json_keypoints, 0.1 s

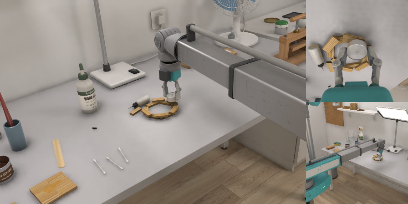R 195 914 46, 0 1 -100, 29 -96 -1, 37. Camera -417 108 581, 48 73 -48, 80 -59 -8
{"arm": {"points": [195.2, 912.9, 165.6, 187.1, 940.9, 45.8, 203.3, 886.7, 45.4]}}

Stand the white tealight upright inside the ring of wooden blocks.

{"arm": {"points": [160.5, 926.4, 165.3, 151.7, 949.4, 45.4, 167.4, 904.0, 45.2]}}
